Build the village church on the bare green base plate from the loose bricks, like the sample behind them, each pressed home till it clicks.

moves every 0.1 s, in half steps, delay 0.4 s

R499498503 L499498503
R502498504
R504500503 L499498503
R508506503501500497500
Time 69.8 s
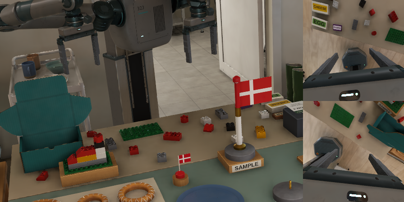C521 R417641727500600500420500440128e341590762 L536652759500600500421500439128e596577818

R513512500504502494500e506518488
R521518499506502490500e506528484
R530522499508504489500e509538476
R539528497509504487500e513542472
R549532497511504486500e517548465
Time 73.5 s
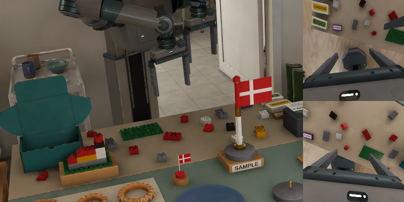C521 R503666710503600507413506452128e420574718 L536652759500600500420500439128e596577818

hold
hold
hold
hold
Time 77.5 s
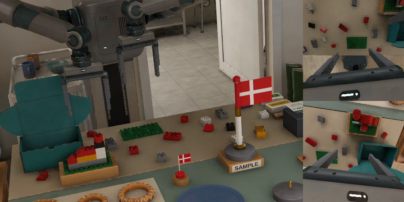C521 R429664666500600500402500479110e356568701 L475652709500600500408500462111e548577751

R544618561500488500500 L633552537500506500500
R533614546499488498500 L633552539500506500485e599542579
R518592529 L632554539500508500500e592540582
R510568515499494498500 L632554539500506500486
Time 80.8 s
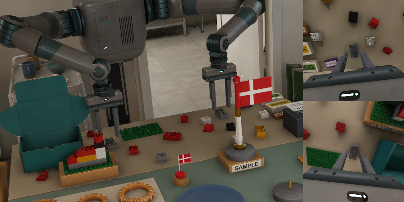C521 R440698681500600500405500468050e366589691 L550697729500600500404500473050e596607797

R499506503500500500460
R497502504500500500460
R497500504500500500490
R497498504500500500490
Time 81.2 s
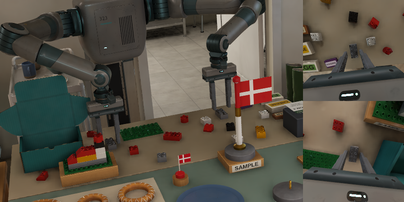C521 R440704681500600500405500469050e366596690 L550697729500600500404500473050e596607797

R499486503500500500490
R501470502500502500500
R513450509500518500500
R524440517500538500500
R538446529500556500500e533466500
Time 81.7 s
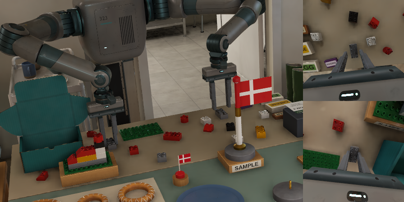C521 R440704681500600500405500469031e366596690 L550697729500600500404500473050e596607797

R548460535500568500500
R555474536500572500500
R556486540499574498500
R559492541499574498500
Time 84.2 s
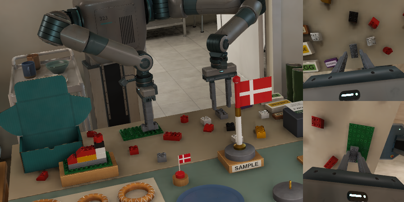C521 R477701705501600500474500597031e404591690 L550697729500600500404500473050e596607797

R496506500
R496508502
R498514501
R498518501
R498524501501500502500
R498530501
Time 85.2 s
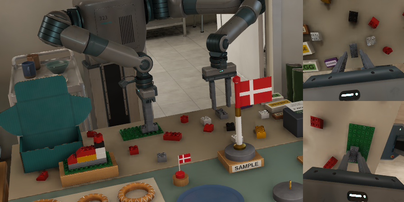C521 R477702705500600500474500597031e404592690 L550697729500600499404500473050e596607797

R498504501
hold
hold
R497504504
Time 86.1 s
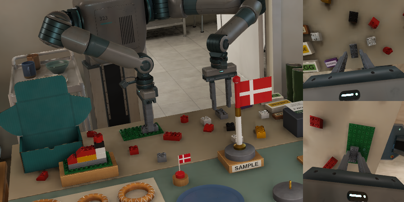C521 R477703705500600500474500597031e405593690 L550697729500600500404500473050e596607797

R498494501 L496538500
R498484501 L498528501
R500470500 L498516501500500500460
R501444488 L498506501500500500460e496500491
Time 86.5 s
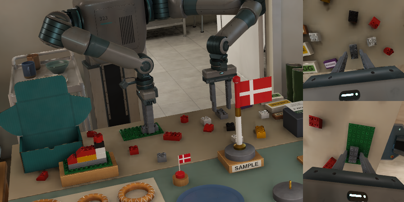C521 R477703705500600500474500597051e405593690 L550699729500600500404500473050e596608797

R503424470500498500500 L497502504500500500460
R511422435500494500500 L497500504500500500490
R519432405500492500500 L497498504500500500490
R525450380500492500500 L498486501500500500490
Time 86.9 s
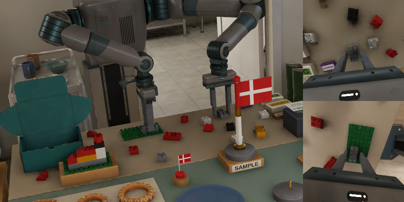C521 R477701705500600500474500597051e405591691 L550704728500600500404500473033e595611796

R528468367500492500500 L495470498
R530478362500490500500 L476448491500492500500
R529484360499490498500 L448434485500482500500
R529484360499490498500 L416438476500464500500
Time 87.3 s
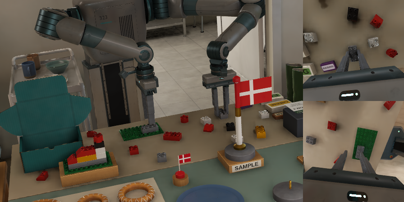C521 R479689695500600500472500596051e402586691 L550704729500600500404500473031e595610796

R527486361497492499500 L390454468500448500500e457478419
R527486370497492499500 L376472462500434500500e441486399
R525488384497494499500 L368486461500430500500
R518490412 L366492460500428500500
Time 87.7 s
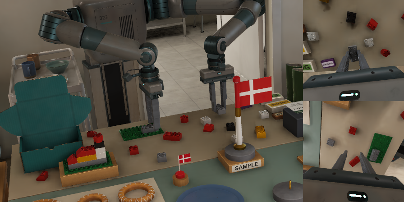C521 R484686673500600501467499594051e404590691 L546697727500600500405500468031e595607795

R512492441 L364494460501428502500
R507494468 L364494460499426503500
L364496460498426501500e413508404
R500498496498498501500 L364496460498426501500e408504409
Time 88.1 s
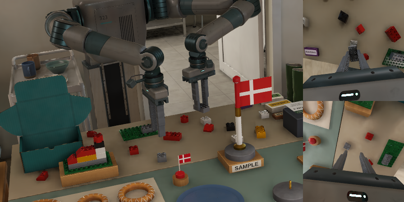C521 R488684653500600501463499593051e413596692 L527692721500600500421500439031e587604781

L366496460498428501500e400504410
L366498460500428500500e399506417
L366496460500428500500e392506421
Re511504504 L366498460498426501500
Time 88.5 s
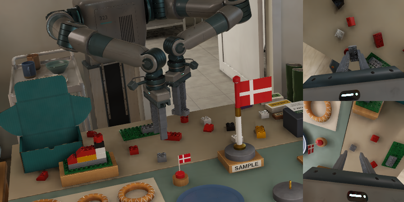C521 R489683647500600500462500593051e419599693 L506692715500600500451500413031e574605766

L366498460498428501500
L375504464498438501500
L388512469498452501500
L418518477498470501500
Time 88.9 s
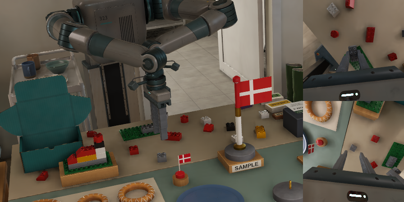C521 R489684646500600500462500592051e419599693 L485692708500600501488501401031e558605752

L446520484498484501500
L472516493
L488510499
hold
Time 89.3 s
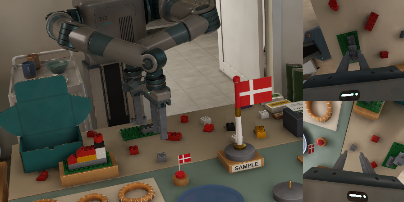C521 R489683646500600500462500592051e420599693 L466693702501600500521500402031e541607742

L499502503
hold
hold
hold
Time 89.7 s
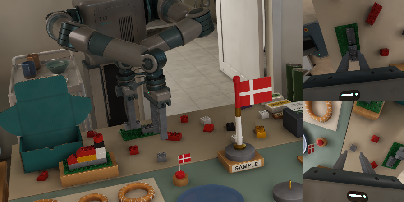C521 R489683646500600500462500592051e420599693 L461696701500600500525500403031e534609739

L501498502
hold
hold
R500498504 L504498503
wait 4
L501514502
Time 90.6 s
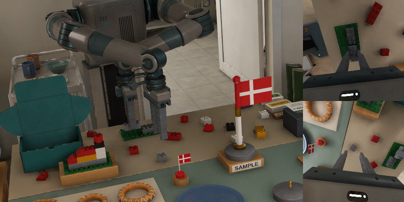C521 R489683646500600500462500592051e420599693 L461696701500600500525500403031e534610739

L501528502
L504532503500498500500
L504526503
L504516503
L501512502
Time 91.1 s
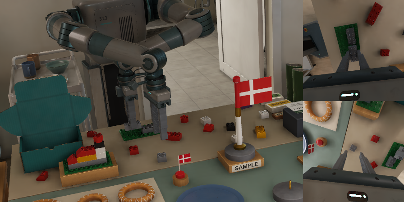C521 R489683647500600500462500592051e420599693 L461696701500600500525500403031e534610739

L499514503
L499518503
L499522503
L499528503
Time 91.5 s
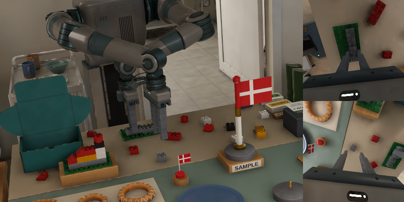C521 R489684646500600500462500592051e420599693 L462701701500600500526500403031e534613739

L499530503
L499524503
L499514503
L499504503
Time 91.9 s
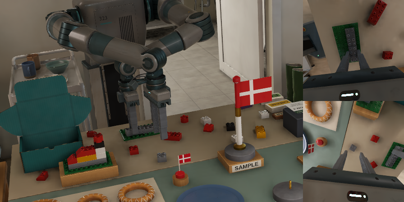C521 R489683647500600500462500592051e420599693 L462702701500600500526500403031e534613739

L499502503
hold
hold
hold
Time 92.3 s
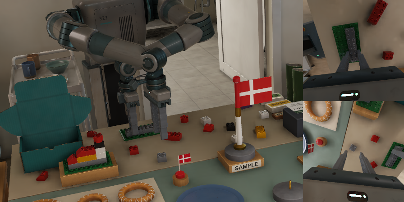C521 R490683647500600500462500592051e420599693 L462702701500600500526500403031e534614739

hold
hold
L499500503500500500520
hold
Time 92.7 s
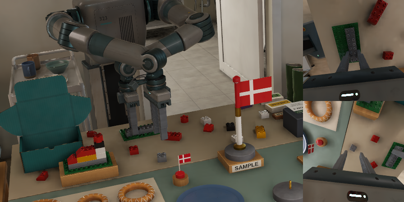C521 R489683647500600500462500592051e420599693 L462702701500600500526500404031e534614739

L499498503
L499494503
L499482503
L504470503
L520456500
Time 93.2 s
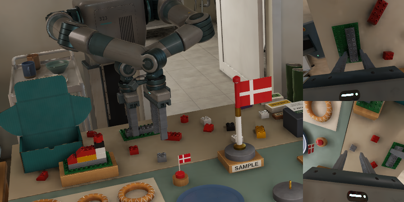C521 R489684646500600500462500592051e420599693 L462703701500600500526500404051e534614739

L542448496500496500500
L576454488500486500500
L609466484500474500500
L632480480500462500500
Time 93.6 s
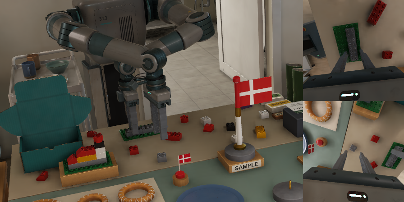C521 R489683647500600500462500592051e420599693 L462700701500600500526500403051e534613739

L644488476500456500500
L646494477500452500500
L646496477500452500500
L646498477500452500500e572500550
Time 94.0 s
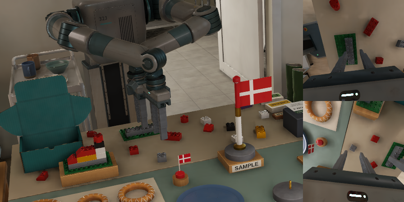C521 R489683647500600500462500592051e420599693 L474694699500600500534500406051e542608743

L648498476500452500500e564500547
L647500474500452500500e556498544
L647500474500452500500e551504542
L645500475499450498500
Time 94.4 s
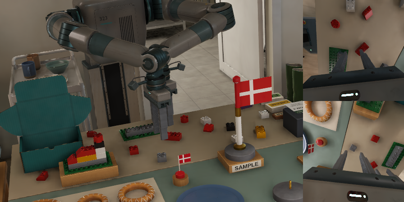C521 R490683647500600500462500592051e420599693 L497693694500600500557500418051e556608750

L648498476499450498500
L648498476499452498500
R498498505 L646498477499452498500
R505500515 L646498477499452498500
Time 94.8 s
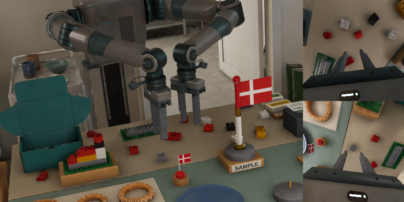C521 R490683647500600500462500592051e420599693 L520693690499600500576501435051e566607758

R514500529 L645498475499452498500
R532504558 L645498475499452498500
R548506583 L644500476499454498500
R564510607 L634506479499462498500
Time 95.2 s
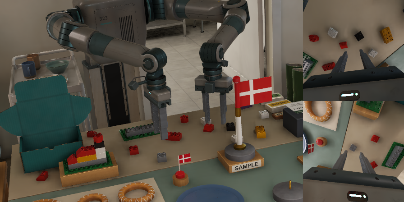C521 R490683647500600500462500592051e420599693 L540693686499600500589501455051e572608764

R572510619 L618512482499472498500
R575510626 L585518488499482498500
R574510629 L554518492
R575512630e567494530 L525514497
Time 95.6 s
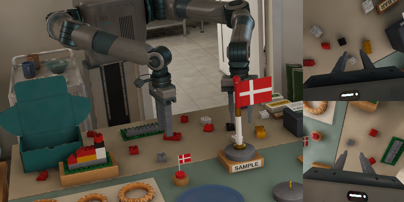C521 R495684655500600500462500592051e420597694 L566693681500600500598501482051e574610765

R575512630e567494535
R575512630e573498538
R577512630e572506541
R576514628
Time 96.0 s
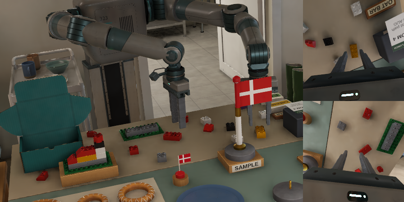C521 R508686675499600500462500592051e427596696 L580696679499600500600501493051e572613763

R575518626
R567526614
R558534599499500498500
R540536570
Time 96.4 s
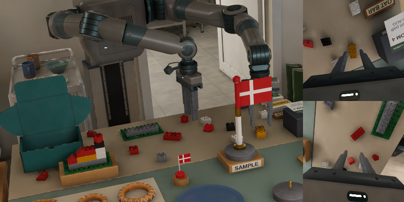C521 R520689695499600500462500592051e438594702 L581697679500600500600500493051e572614763

R523534544
R509522520
R502512508
hold
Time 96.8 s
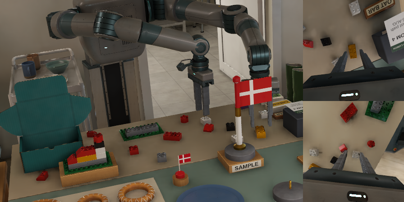C521 R531693712499600500462500592051e450596709 L581697679500600500600500493051e572614763

R497500504
hold
hold
hold
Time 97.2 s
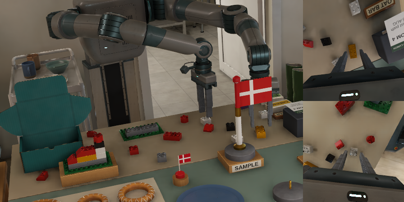C521 R533697715500600500462500592051e453599711 L581697679500600500600500493051e572614763

hold
R496498500 L496496502
R495498498 L495496503
hold
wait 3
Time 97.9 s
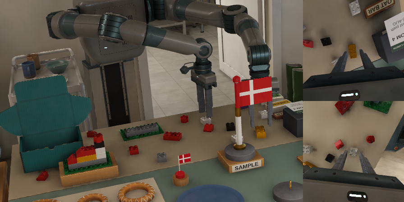C521 R533697716500600500462500592051e453599711 L581697679500600500600500493051e572614763

R496512502
R496528502500502500500
R496538502
R496538500
R497526499
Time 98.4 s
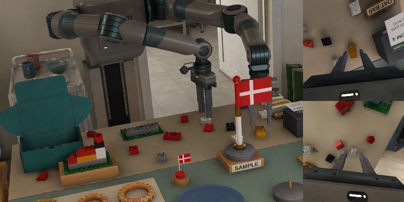C521 R533697715500600500462500592051e453599711 L580697679500600500600500493051e572614763

R496516502500500500460
R499506503500500500460
R499500503500500500460
hold
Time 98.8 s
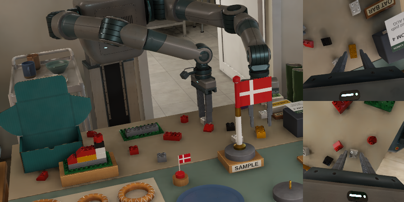C521 R533703715500600500463500593051e454603711 L580697679500600500600500493051e572614763

R498496501499500498460
R498484501499500498490
R491466500499500498490
R471446496500502500490
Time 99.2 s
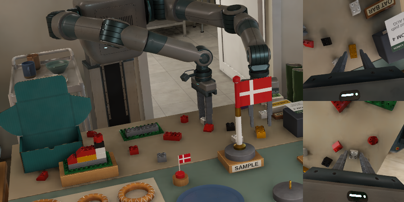C521 R533704715499600500463500593033e454604711 L580697679500600500600500493051e572614763

R443432492500504500500
R406438485500506500500
R379452478502508499500e400440443
R360470476503510501500e388450442
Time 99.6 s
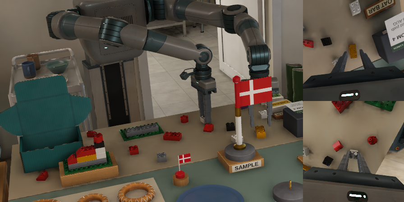C521 R533702715500600499463501593031e454603711 L580697679500600500600500493051e572614763

R350482474503510501500e381456446
R348490474501510502500
R348496474501510502500
R358502476501510502500
